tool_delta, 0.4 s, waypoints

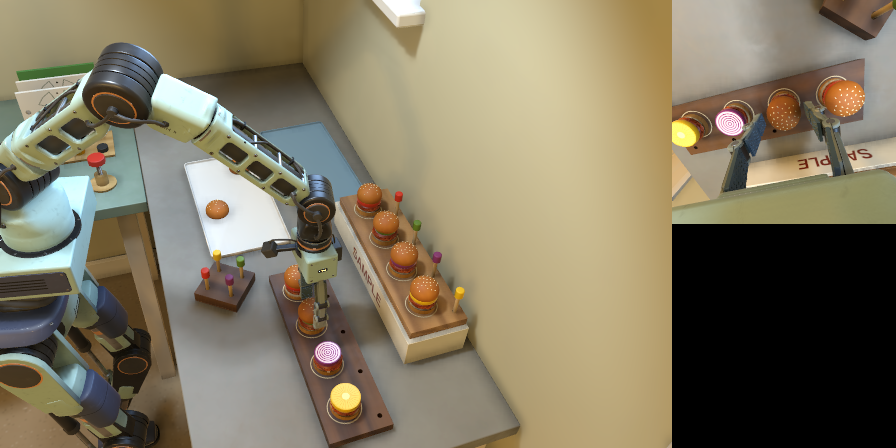R -4 957 774, 1 100 0, -36 0 93, 69. Base. Camera 1044, 3 69 73, 100 -4 0

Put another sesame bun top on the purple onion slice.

R504514453500500499500 B500500500
